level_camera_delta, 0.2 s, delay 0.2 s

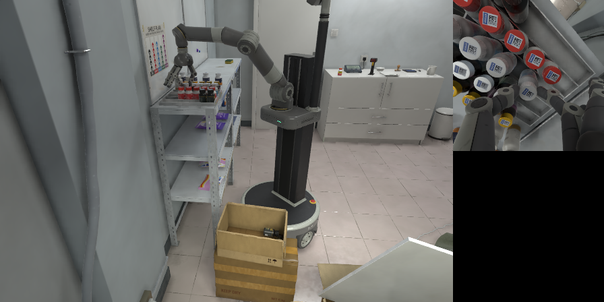R -259 386 1677, 0 100 0, -86 -1 -52, 30, tips 0 -29 176, 30 117 164, 0 25 178, -30 116 164. Base. Camera 1577, -1 46 89, 100 3 0

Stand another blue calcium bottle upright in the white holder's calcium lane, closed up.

R524503497501482500485t500504498i500493504m500494498r500496503 B500500500
